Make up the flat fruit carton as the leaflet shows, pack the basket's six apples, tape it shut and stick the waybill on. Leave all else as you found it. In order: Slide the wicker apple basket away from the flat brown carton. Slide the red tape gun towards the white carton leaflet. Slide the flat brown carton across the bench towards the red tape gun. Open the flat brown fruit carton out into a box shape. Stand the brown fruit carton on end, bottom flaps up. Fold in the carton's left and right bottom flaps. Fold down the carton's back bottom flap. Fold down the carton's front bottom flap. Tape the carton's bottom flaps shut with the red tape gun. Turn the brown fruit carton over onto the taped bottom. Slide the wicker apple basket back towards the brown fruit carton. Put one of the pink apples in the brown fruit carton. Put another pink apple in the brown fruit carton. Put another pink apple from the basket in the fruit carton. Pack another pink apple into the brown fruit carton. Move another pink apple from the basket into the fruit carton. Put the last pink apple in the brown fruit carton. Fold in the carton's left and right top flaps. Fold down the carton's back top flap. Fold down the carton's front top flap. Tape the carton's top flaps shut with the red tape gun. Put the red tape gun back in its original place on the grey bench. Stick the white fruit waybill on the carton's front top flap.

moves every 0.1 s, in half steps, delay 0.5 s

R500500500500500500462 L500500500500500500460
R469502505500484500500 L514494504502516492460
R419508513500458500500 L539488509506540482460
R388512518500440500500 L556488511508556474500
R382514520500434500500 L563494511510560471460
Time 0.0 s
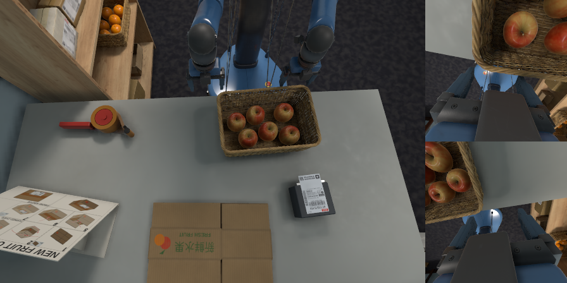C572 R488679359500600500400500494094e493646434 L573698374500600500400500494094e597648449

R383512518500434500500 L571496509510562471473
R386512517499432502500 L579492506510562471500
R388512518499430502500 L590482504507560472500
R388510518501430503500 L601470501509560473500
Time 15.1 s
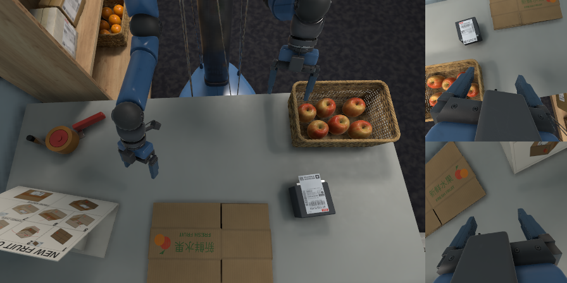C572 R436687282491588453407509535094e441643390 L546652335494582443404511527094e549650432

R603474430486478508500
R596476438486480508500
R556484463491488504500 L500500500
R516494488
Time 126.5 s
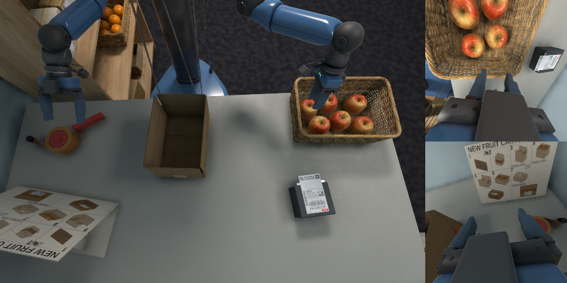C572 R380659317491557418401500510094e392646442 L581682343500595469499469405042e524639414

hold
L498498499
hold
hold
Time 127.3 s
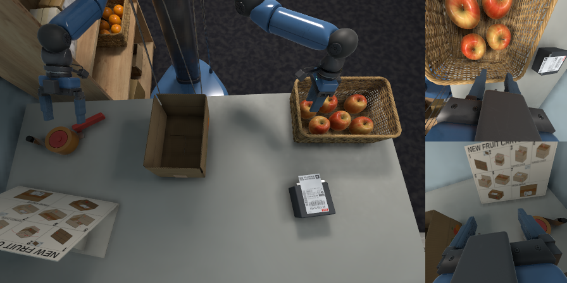C572 R380659317491557418401500510094e392646442 L581685343500595469499469405042e523640414

L485526510
L475510504
L464502498
L455500495
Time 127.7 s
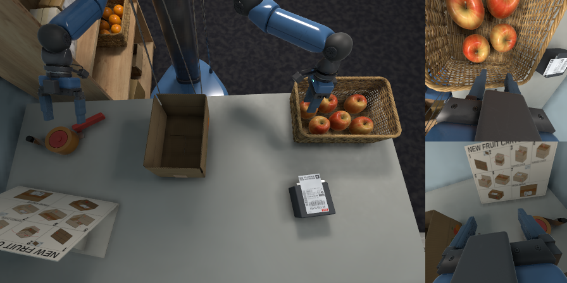C572 R380659317491557418401500510094e392646442 L580693345500595469499469405042e521641417

L433500492
L417498487
L406498487
L401498487
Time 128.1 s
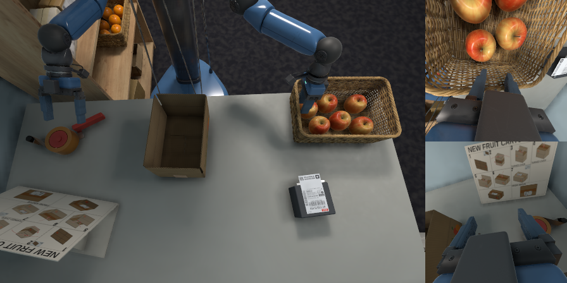C572 R380659317491557418401500510094e392646442 L576697346500595469499469405042e518642419

L401498487
L404498486
L407498486
L407498486501502503500
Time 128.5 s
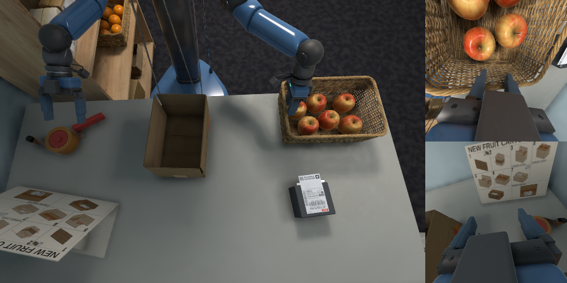C572 R380659317491557418401500510094e392646442 L559696344500595469499469405042e509645424

L407498486
L406498487
L410498488
L415500488
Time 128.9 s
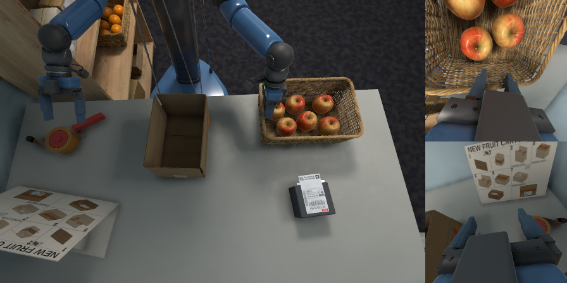C572 R380659317491557418401500510094e392646442 L541696341501595469499469405042e503646429

L432500491
L453496494
L491484495
L523470497
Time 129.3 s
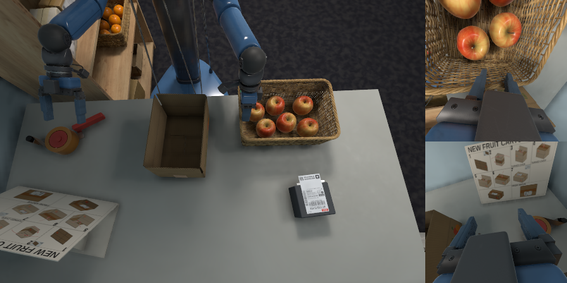C572 R380659317491557418401500510094e392646442 L518696338500595470499470405042e499646433

L525450501
L513438501
L504460500
L500486500
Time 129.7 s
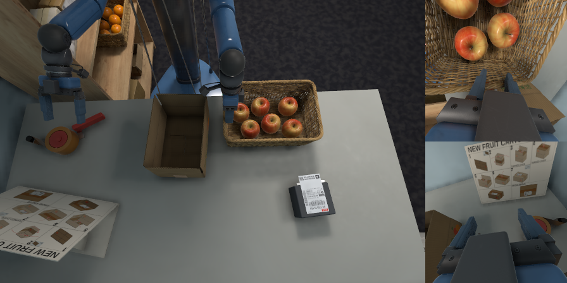C572 R380659317491557418401500510094e392646442 L507695336500595470498470405042e499646434

hold
hold
hold
hold
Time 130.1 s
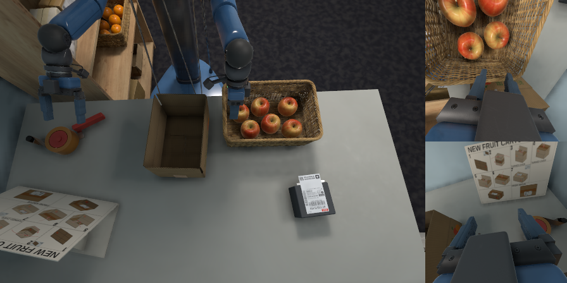C572 R380659317491557418401500510094e392646442 L511684336499595469499469405042e499646431

hold
L502502501
hold
L500500500
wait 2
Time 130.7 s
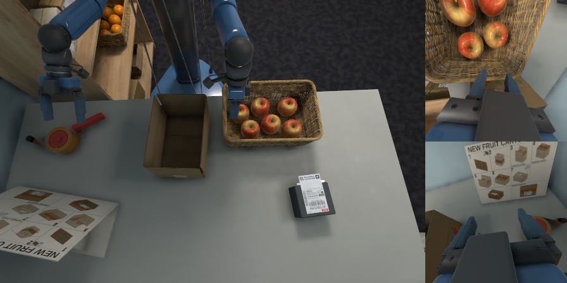C572 R380659317491557418401500510094e392646442 L511684336499595469499469405042e500646431

L550518497511518497540
L601536496523534497540
L623540499528542495540
L624538502529544494540
L616540502527542490540
L602542503522538490529
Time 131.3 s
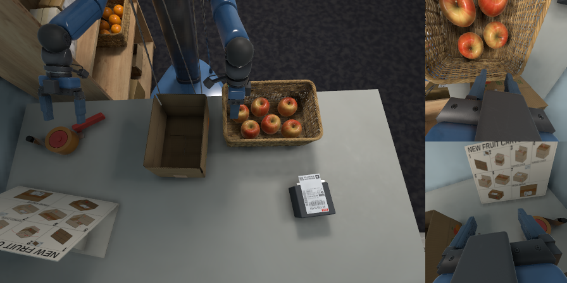C572 R380659317491557418401500510094e392646442 L513685336499596471496471405042e500646428

L560526504513522494500
hold
hold
hold
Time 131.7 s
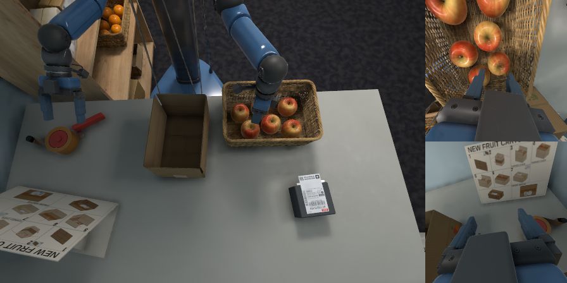C572 R380659317491557418401500510094e392646442 L536692336496599489469488406056e508643415

hold
hold
L505530499
L507558500
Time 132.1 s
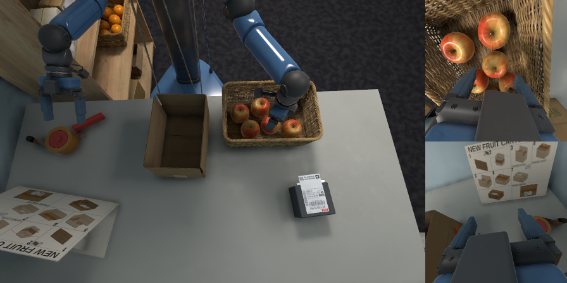C572 R380659317491557418401500510094e392646442 L550698336499600500453500412085e514640407

L504564500
L500560500500500500497
L500554500
L499542502
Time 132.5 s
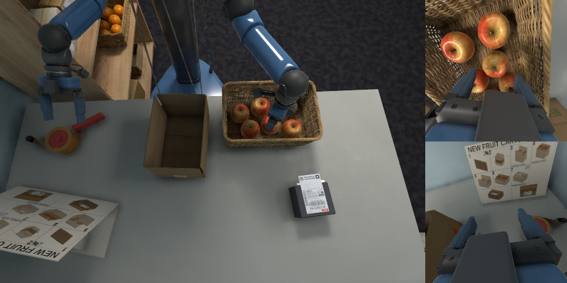C572 R380659317491557418401500510094e392646442 L550699336500600500453500412085e514640407

L500522500
L500506500498500499497
L500498500498500499497
hold
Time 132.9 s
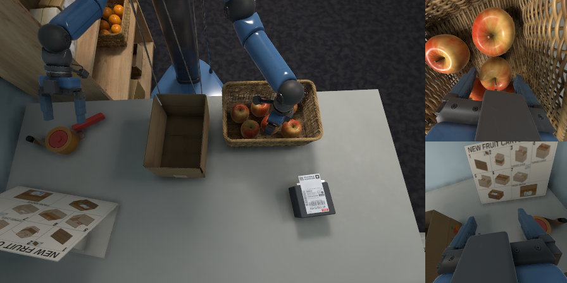C572 R380659317491557418401500510094e392646442 L551713336500600500453500412085e515639405

L500498500500500500497
hold
L500500500500500500497
hold
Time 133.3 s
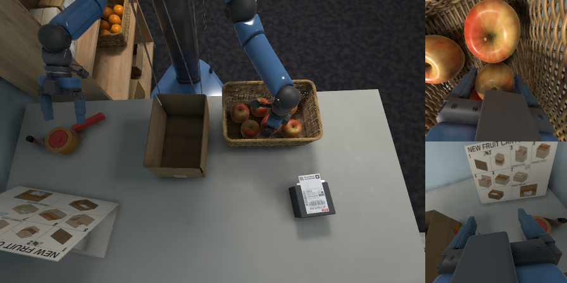C572 R380659317491557418401500510094e392646442 L551718336500600500453500412081e515639405

L500500500500500500497
hold
L500500500500500500497
hold
hold
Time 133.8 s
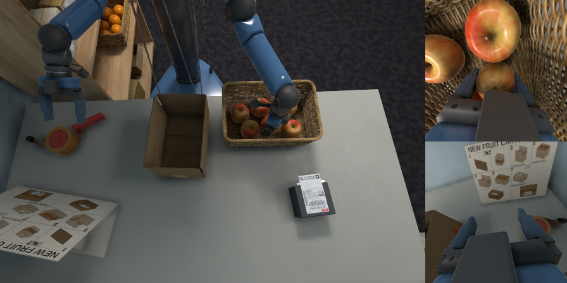C572 R380659317491557418401500510094e392646442 L551717336500600500453500412074e515639405

L500454500
L497410498
L481390493497498501500
L456388488494494503500
L423404477490486506500
L395426465487480506500
L383438458484476507500
L382440457483476509500
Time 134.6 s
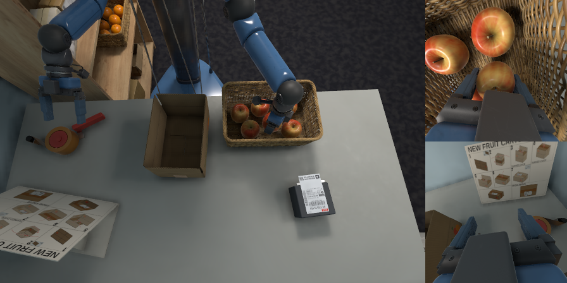C572 R380659317491557419401500510094e392646442 L551708336500600499453500412074e514640407

L382438457483476509500
L383438455484478507500
L379444458487480506500
L376452459489480507500
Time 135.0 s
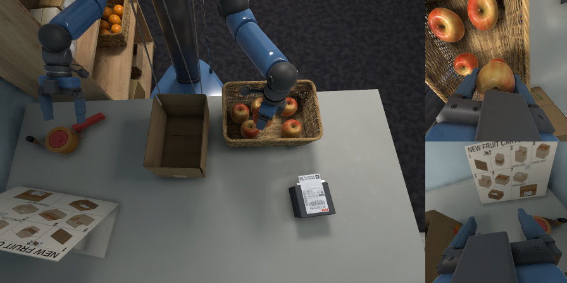C572 R380659317491557418401500510094e392646442 L535687331498600492462491408074e509641410

L372466461492484507500
L370482465495488504500
L373506468498490503500
L386524474498492503500
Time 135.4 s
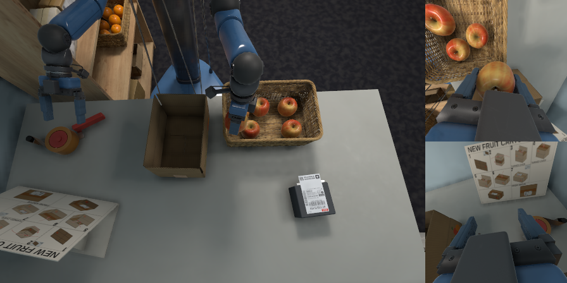C572 R380659317491557418401500510094e392646442 L509674321495598479479478405074e502642409

L432520486
L479506497
hold
hold
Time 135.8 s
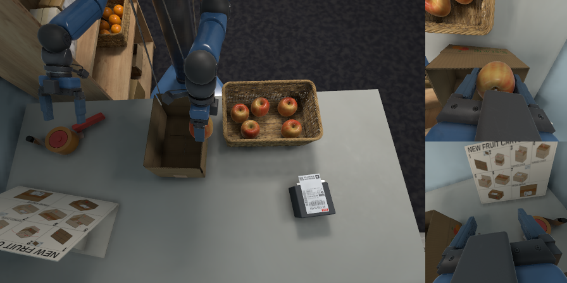C572 R380659317491557418401500510094e392646442 L481667313495596472492472404074e494639403

L503500499
L502508497
L507544488500500496500
L515582478502498489500
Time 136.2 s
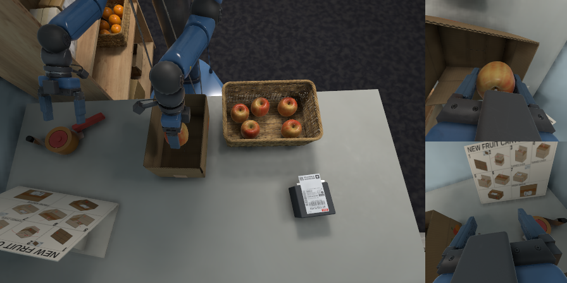C572 R380659317491557419401500510094e392646442 L465671309495596471496471404074e489638400

L520598470501496487500
L522598462500496484500
L524596458499496486500
L523594460500496488500
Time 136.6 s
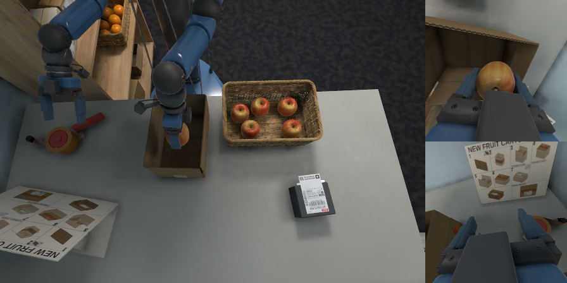C572 R380659317491557418401500510094e392646442 L466672309494596471496471404074e489638400

L516588477
L505580491
L502564501
L499546502498500499507
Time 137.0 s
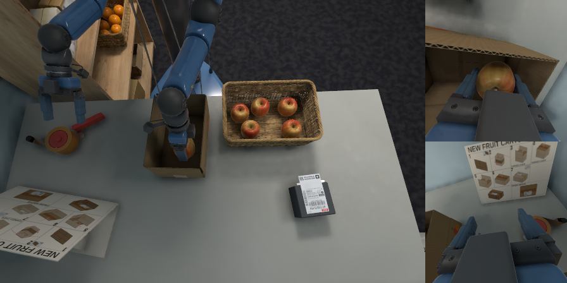C572 R380659317491557418401500510094e392646442 L470692302504596472496473404074e488636396

L500524500
hold
L501508505502500501500
hold
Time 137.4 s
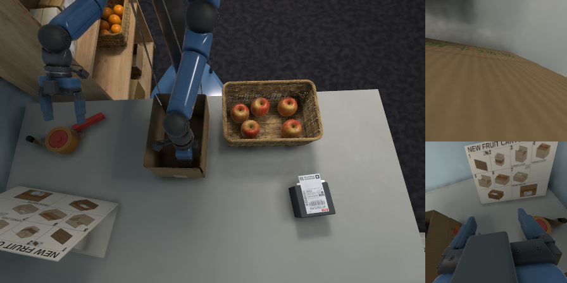C572 R380659317491557419401500510094e392646442 L473712296510596473496473404074e486629386

hold
hold
hold
hold
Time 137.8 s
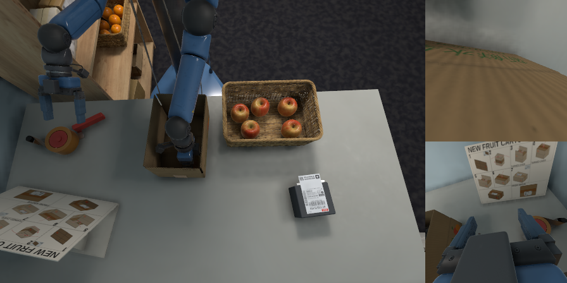C572 R380659317491557418401500510094e392646442 L473718297510596472496473404081e485627382

hold
hold
L499500502
hold
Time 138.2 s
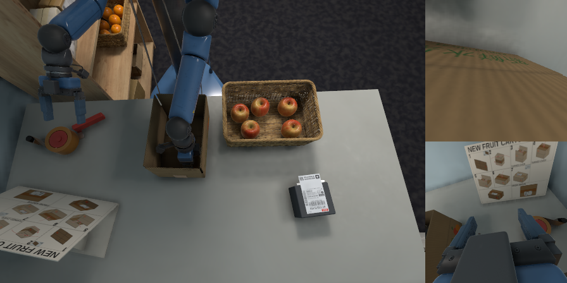C572 R380659317491557418401500510094e392646442 L473718297510596473496473404081e485627382

hold
hold
L500470507
L500440516
